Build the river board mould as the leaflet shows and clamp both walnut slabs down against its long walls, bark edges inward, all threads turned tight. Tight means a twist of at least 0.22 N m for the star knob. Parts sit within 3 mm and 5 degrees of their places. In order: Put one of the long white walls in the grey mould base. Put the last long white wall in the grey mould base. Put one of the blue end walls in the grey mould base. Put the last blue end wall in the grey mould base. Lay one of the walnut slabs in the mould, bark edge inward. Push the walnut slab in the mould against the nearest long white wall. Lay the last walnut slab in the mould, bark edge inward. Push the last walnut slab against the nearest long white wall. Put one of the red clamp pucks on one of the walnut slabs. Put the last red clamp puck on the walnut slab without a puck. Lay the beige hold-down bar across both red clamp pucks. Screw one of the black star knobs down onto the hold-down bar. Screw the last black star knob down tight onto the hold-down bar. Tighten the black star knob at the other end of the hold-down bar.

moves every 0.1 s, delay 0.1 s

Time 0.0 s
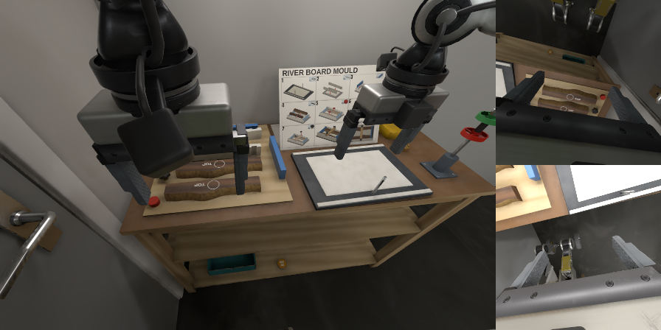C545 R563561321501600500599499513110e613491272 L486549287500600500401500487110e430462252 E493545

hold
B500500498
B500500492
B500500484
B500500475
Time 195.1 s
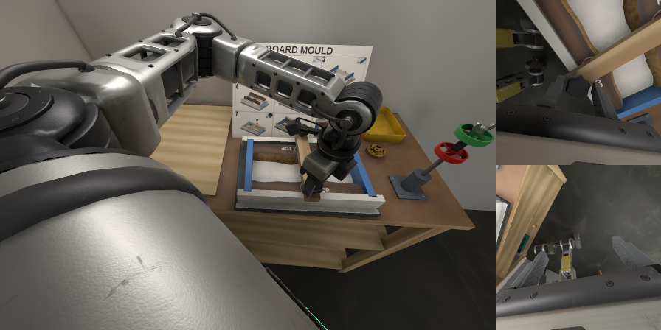C552 R612558240500600499570499429110e603488170 L543596310500600500578500563047e480533345 E545552

L500500500500559500460
L500500500500559500490
L500500500500560500490
L499500500500560500490
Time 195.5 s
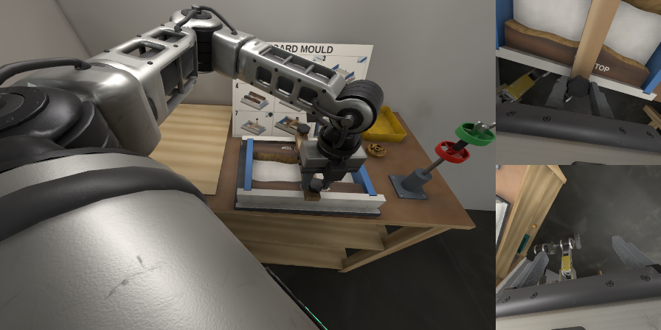C552 R612557240500600499570499429110e603488169 L543595310500600500600500492037e480531345 E545552

L499500500500559500500e500495500
L499500500500559500500
L499500500500560500500
L499500500500560500500
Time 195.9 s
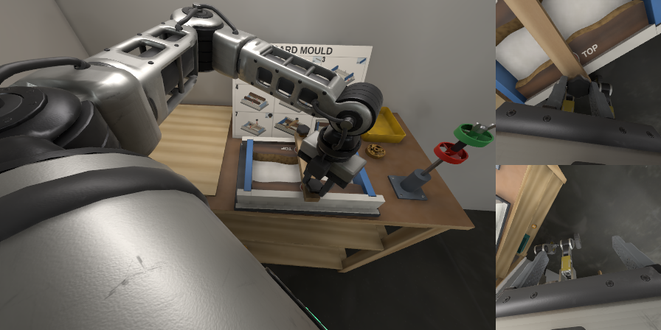C552 R612558240500600499570499429110e603488170 L543596310500600500548500412037e481530345 E545552

L499500500500560500500
L499500501500560500500e501494500
L499500501500559500500
L499500501500559500500
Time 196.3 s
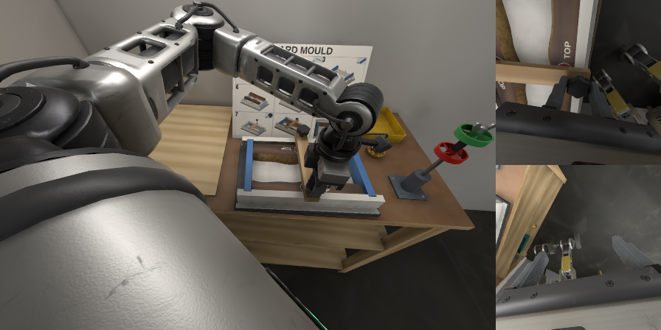C552 R612558240500600499570499429110e603488170 L543595309500600500462500408037e481528345 E545552

L499500501500560500500
L499500502500560500500
L499500502500559500500e500495500
L499500502500559500500
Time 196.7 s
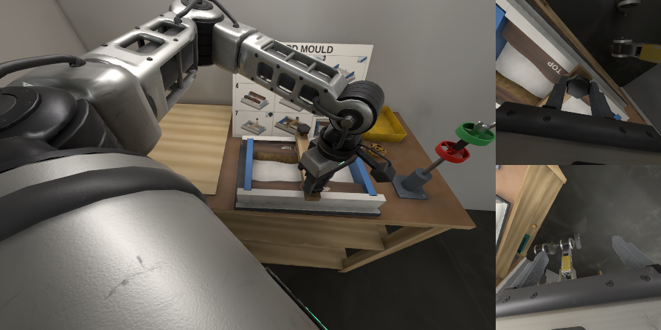C552 R612557240500600499570499429110e603488170 L543595309500600500408500461037e481528345 E545552

L499500502500560500500
L500500502501560500500
L500500502501559500500
L500500502500559500500
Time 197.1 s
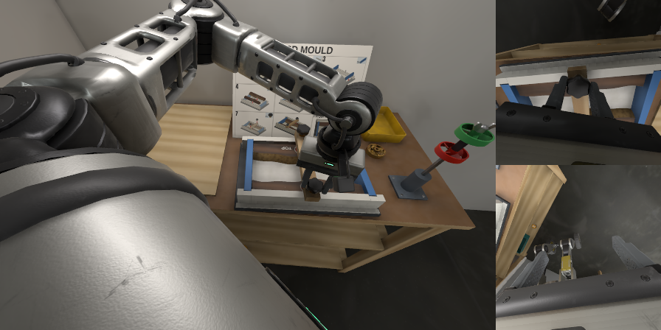C552 R612558240500600499570499429110e603488170 L543596309500600500411500547037e481527345 E545552

L500500502500559500500e500495500
L500500502500560500500
L501500501500560499500
L501500501500555499500
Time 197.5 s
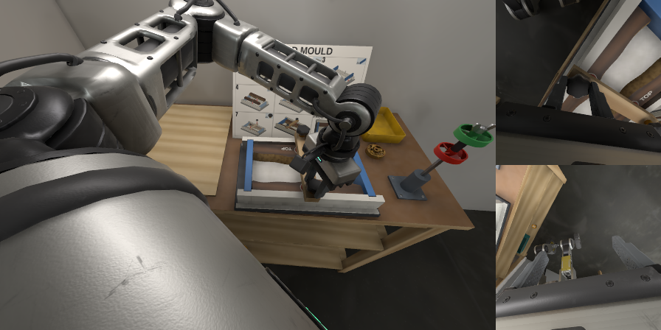C552 R612558240500600499570499429110e604488170 L542596309500600500491500600037e482526345 E545552

L501500501500535499500
L501500501500513500500
hold
hold
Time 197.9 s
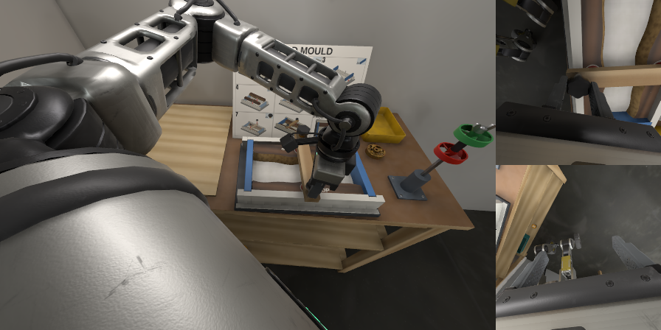C552 R612558240500600499570499429110e604488170 L543596310500600500532500595037e482526345 E545552

L501500500500475500510
L501500500500451500500e499500500
L501500501500441500500
L500500500500441500500
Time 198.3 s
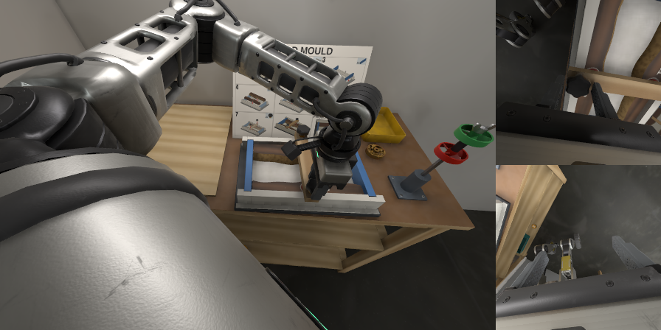C552 R612558239500600499570499429110e603488169 L543596310500600500498500600047e482526345 E545552

L499500500500441500500
L499501500500441500500e500501500
L500500500500440500500
L500500500500440500500
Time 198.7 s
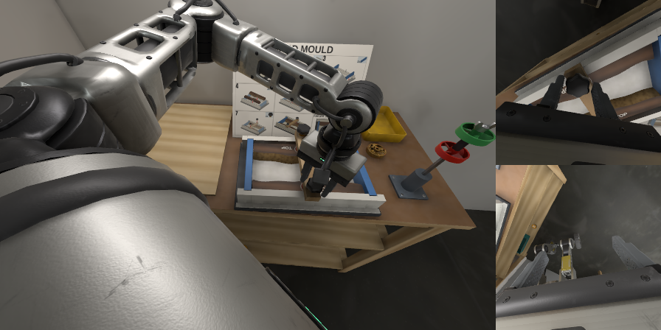C552 R612557240500600499570499429110e603488169 L543596310500600500422500562047e481527345 E545552

L500500500500441500500
L500500500500441500500e501499500
L500500500500441500500
L500500500500441500500
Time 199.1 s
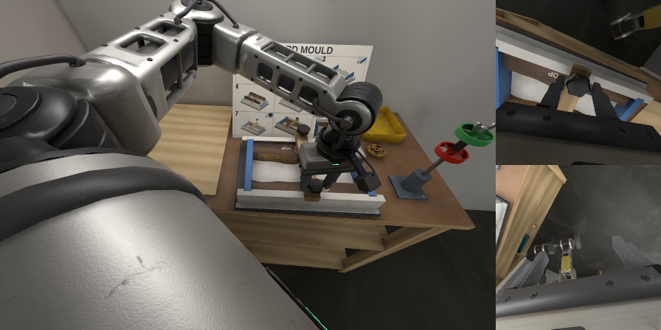C552 R612558240500600499570499429110e603488170 L543596310500600500402500479047e481527345 E545552

L500500500500441500500
L500500500500441500500
L500500500500441500500
L500500500500441500500
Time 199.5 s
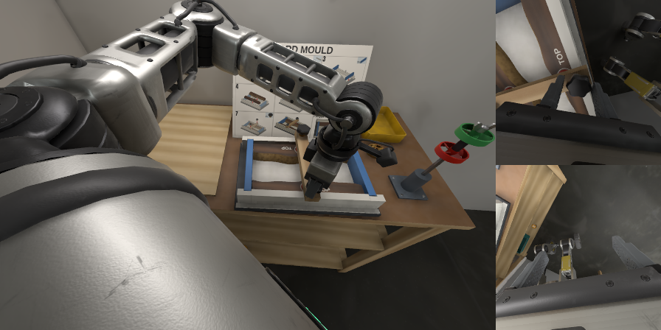C552 R612558240500600499570499429110e603488170 L543596310500600500454500411047e481529345 E545552

L499500500500441500500e499502500
L500500500500441500500
L500500500500441500500
L500500500500441500500e500500500
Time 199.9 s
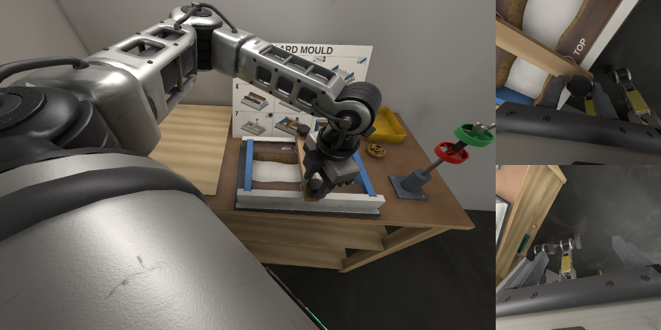C552 R612558240500600499570499429110e603488170 L543596310500600500548500412047e480531345 E545552

L500500500500441501500
L500500499500441501500
L500500499500440500500
L500500500501440500500
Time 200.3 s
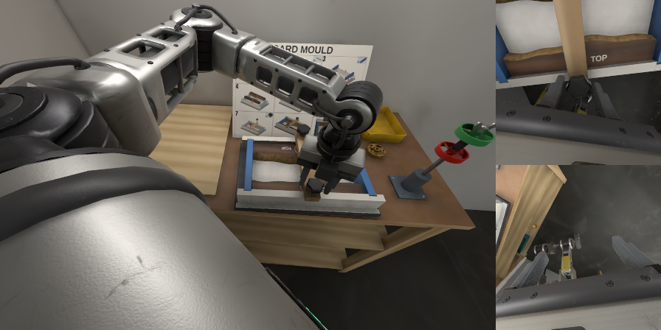C552 R612558240500600499570499429110e603488170 L543596309500600500598500482047e480532345 E545552

L500500501500441500500
L500500500500445500500e500500500
L500501500500465500500
hold
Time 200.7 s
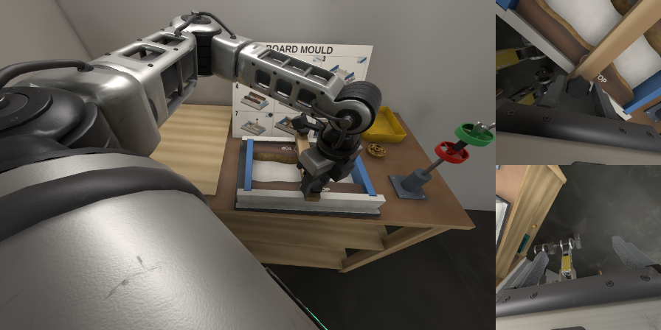C552 R612558240500600499570499429110e603488169 L543595310500600500581500559047e480532345 E545552

L500500500500498500500
hold
hold
L500500500500501500460
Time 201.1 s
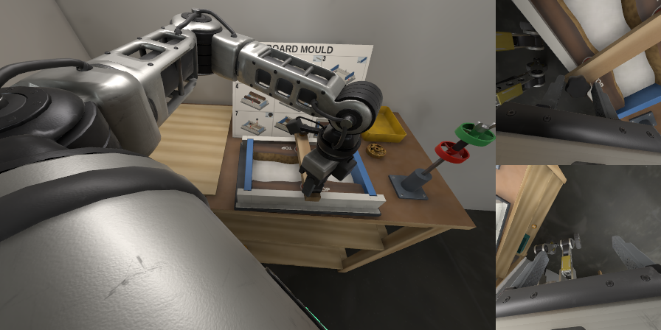C552 R612557240500600499570499429110e603488169 L543595310500600500578500563047e480532345 E545552

L500500500500500500460
L500500500500500500460
L500500500500500500490
L500500500500504500490
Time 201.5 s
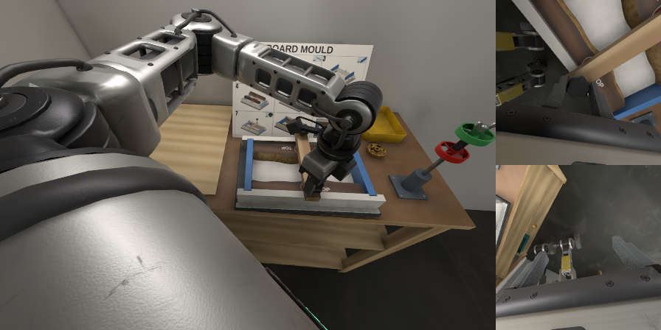C552 R612558240500600499570499429110e603488170 L543595310500600500578500563037e480532345 E545552

L500500500500521500490
L500500500500540500500
L500500500500549500500
L500500500500551500500
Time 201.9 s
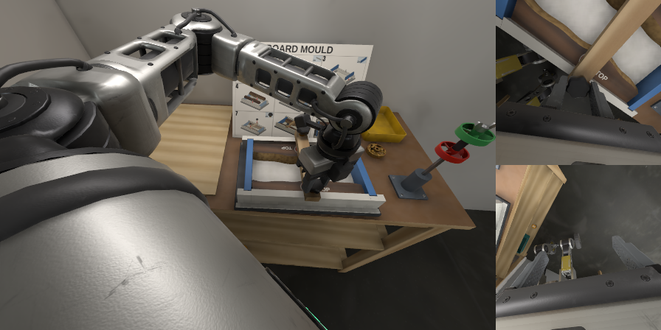C552 R612558240500600499570499429110e603488169 L543595310500600500596500528037e480532345 E545552

L500500500500552500500
L500500500500552500500e501495500
L499500500500551500500
L499500500500551500500
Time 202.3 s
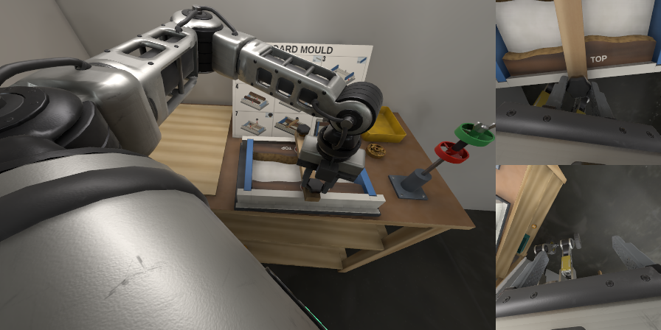C552 R612558240500600499570499429110e603488170 L543596310500600500588500453037e481531345 E545552

L499500500500551500500
L499500500500551500500
L499500500500551500500e501494500
L499500500500552500500
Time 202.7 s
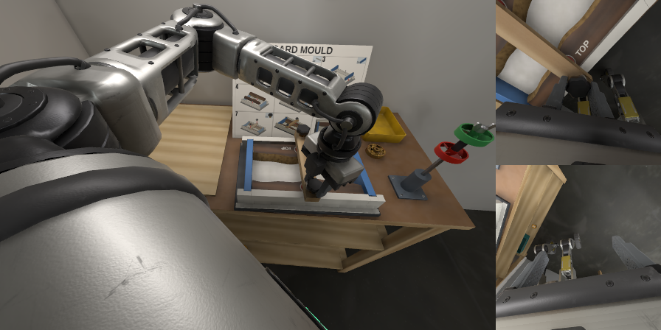C552 R612558240500600499570499429110e603488170 L543596309500600500532500405037e481531345 E545552

L498500501500552500500
L498500501500551500500
L498500501500551500500
L499500501500551500500
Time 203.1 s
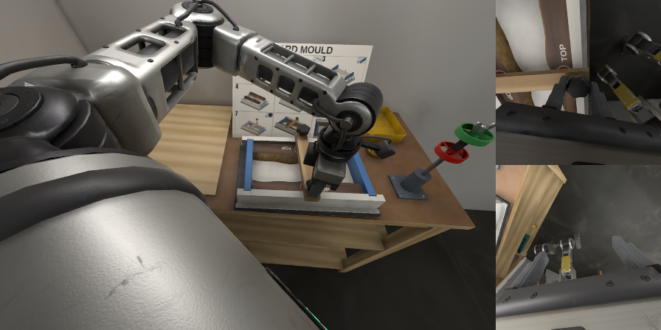C552 R612558240500600499570499429110e603488170 L543596309500600500458500409037e481529345 E545552

L499500501500551500500
L499500502500551500500e500496500
L499500502500552500500
L499500502501552500500
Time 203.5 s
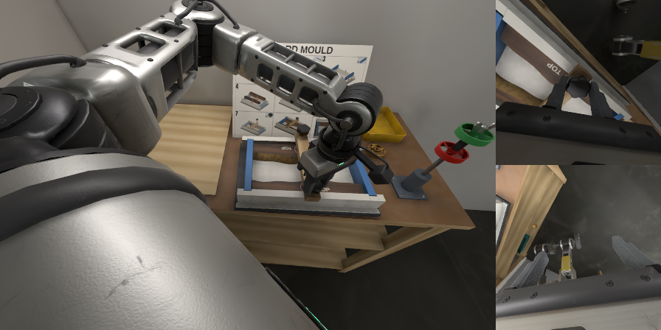C552 R612558240500600499570499429110e603488170 L543596309500600500404500473037e481528345 E545552

L499500502501552500500
L500500502500549500500
L500500502500538500500e501497500
L500500500500498500500
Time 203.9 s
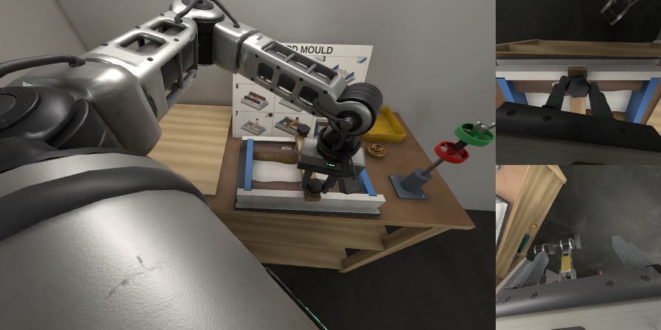C552 R612558240500600499570499429110e603488170 L543596309500600500408500538037e482527345 E545552

hold
hold
hold
hold
L500500501500515500500
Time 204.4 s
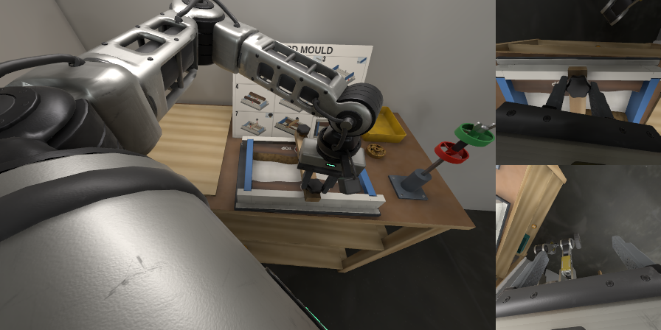C552 R612558240500600499570499429110e603488170 L543596309500600500404500526037e482527345 E545552

L500500502500532500500
L500500501500541499500
L500500501500539499500
L500500500500525500500
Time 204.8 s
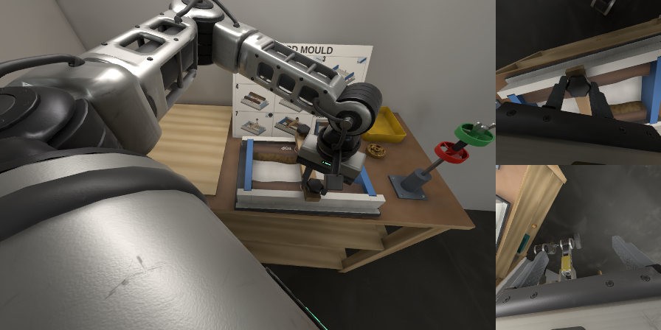C552 R612558240500600499570499429110e603488170 L543596310500600500423501564038e481527345 E545552

L499500500500511500490
L499500500501504500490
L499500500501502500490
L499500500500501500500
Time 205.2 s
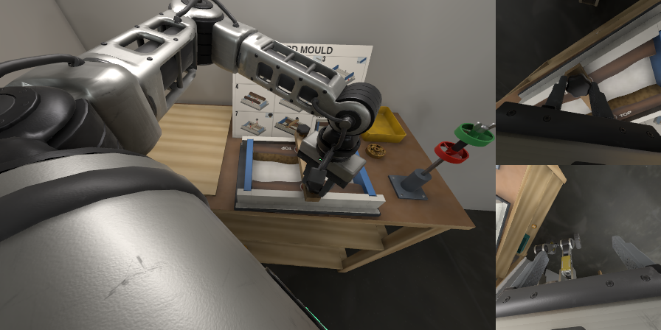C552 R612558240500600499570499429110e603488170 L543596309500600500434500575038e481527345 E545552

hold
hold
L499500500500518500500
L499500500500535500500
L499500500500543501490
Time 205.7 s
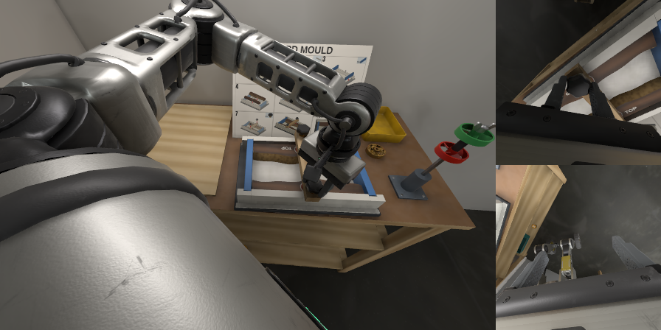C552 R612558240500600499570499429110e603488170 L543596309501600500454500589038e481527345 E545552

L499500500500543501490
L499500501500544500490
L500500501500541500500e499496500
L500500501500526500500
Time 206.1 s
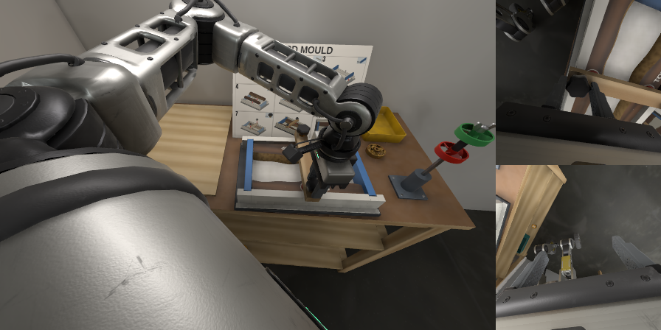C552 R612558240500600499570499429110e603488170 L543596309500600500513500599038e482526345 E545552

hold
hold
hold
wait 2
L500500500500513500500
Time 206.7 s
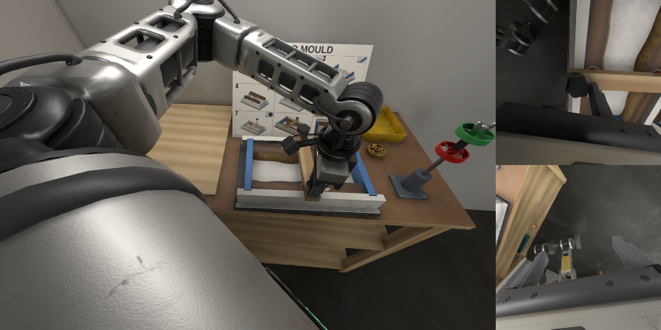C552 R612557240500600499570499429110e603488170 L543596309500600500521500598038e482526345 E545552

L500500500500523500500
L500500500500518500500
L500500500500508500500
hold
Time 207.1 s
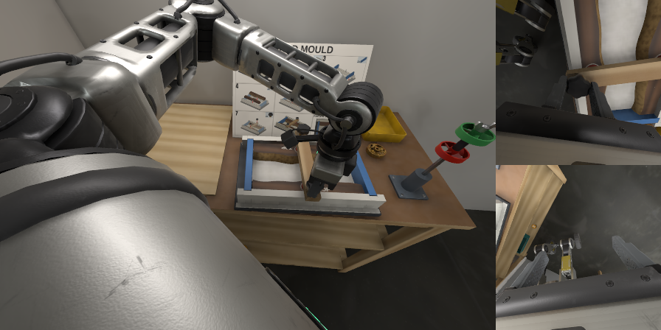C552 R612557240500600499570499429110e603488170 L542596309500600500542500591038e482526345 E545552

hold
L501500500500477500510
L501500500500453500509
L500500500500442500500e500501500
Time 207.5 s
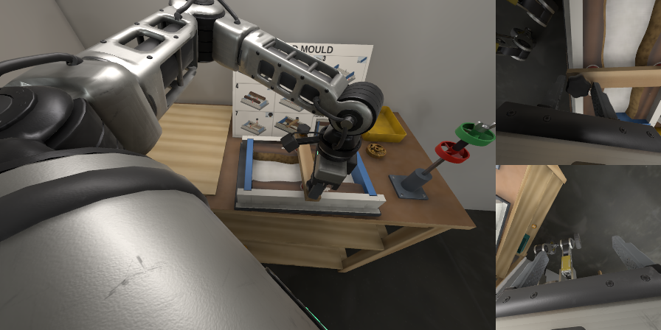C552 R612557240500600499570499429110e603488169 L543596309500600500509500600048e482526345 E545552

L499500501500441500500
L500500501500441500500
L500500500500441500500
L500500500500441500500e500500500
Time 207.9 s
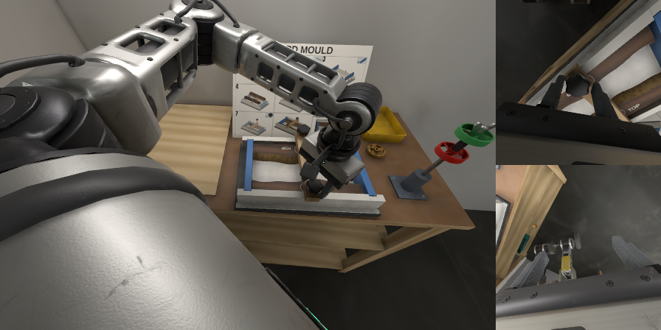C552 R612558240500600499570499429110e603488170 L543596310500600500429500571047e481528345 E545552

L500500500500442500500
L500500500500442500500
L500500500500445500500
L500500500500465500500
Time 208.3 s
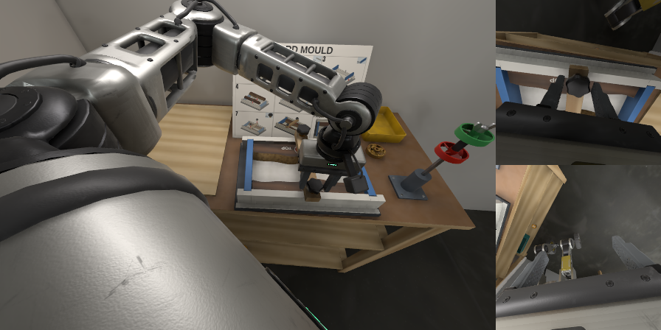C552 R612558240500600499570499429110e603488170 L543596310500600500400500503047e481528345 E545552

L500500500500487500500
hold
hold
L500500500500501500460
L500500500500500500460
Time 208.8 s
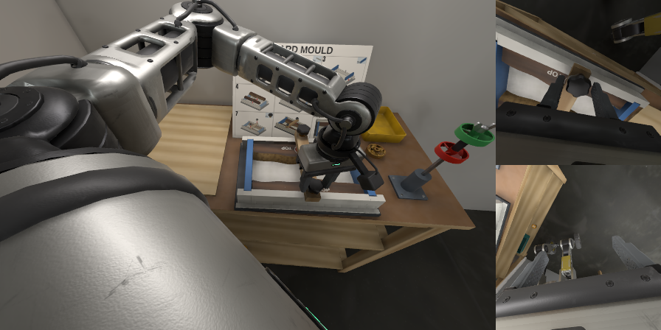C552 R612558240500600499570499429110e603488170 L543596310500600500402500482047e481529345 E545552

L500500500500500500460
L500500500500500500490
L500500500500503500490
L500500500500519500490
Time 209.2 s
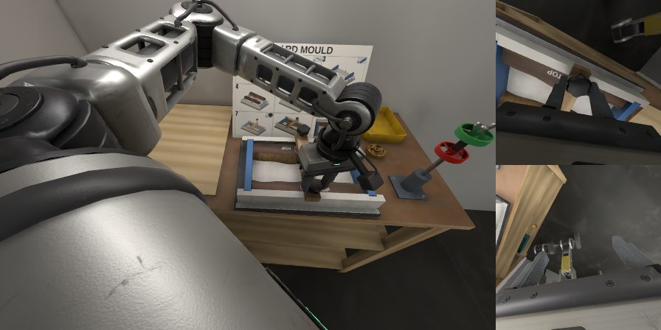C552 R612558240500600499570499429110e603488170 L543596310500600500401500484038e481529345 E545552

L500500499500535500500
L500500500500491500500
hold
hold
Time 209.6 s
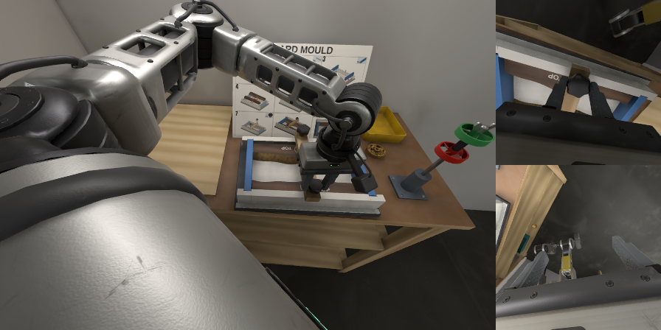C552 R612558240500600499570499429110e603488170 L543596310500600500401500488037e481529345 E545552

hold
hold
L500500500500515500500
L500500500501532500500
L500500500501541500500
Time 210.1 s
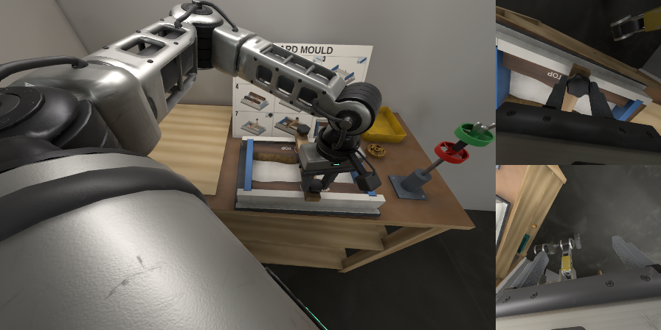C552 R612558240500600499570499429110e603488170 L543596310500600500400500493038e481529345 E545552

L500500500500539500500e501495500
L499500499500525500490
L499500499500511500490
L499500499500503500490
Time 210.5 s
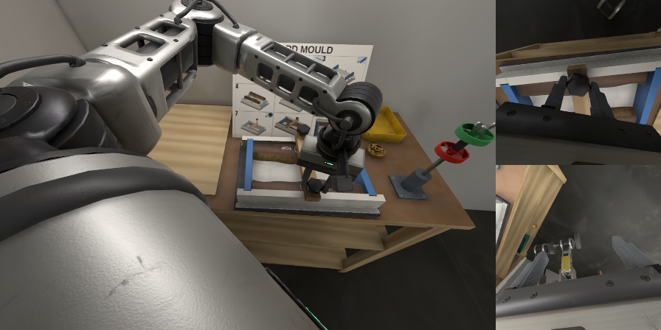C552 R612558240500600499570499429110e603488169 L543596310500600501409500541038e481528345 E545552

hold
hold
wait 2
L499500500500518501500
L499500500500536501500
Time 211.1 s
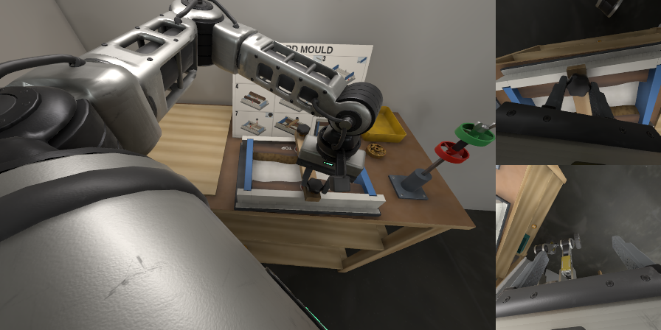C552 R612558240500600499570499429110e603488170 L543596310500600501414500551038e481528345 E545552

L499500500500542500500
L498500499500543500500
L498500500500544501500
L499500500500541501500
